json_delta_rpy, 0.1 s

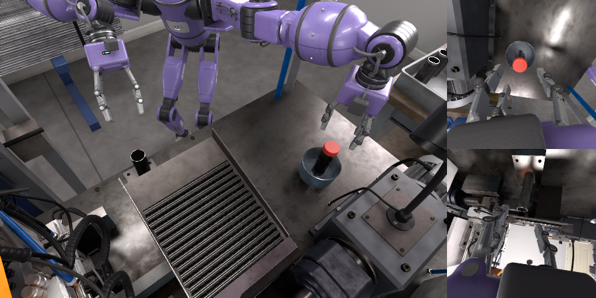R 694 28 242, 67 37 -65, -50 87 -2, 65. L 639 582 222, 0 0 -100, -34 -94 0, 70. Camera 1138 335 775, -57 -6 -82, -15 99 3

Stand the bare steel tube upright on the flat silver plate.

{"done": true}
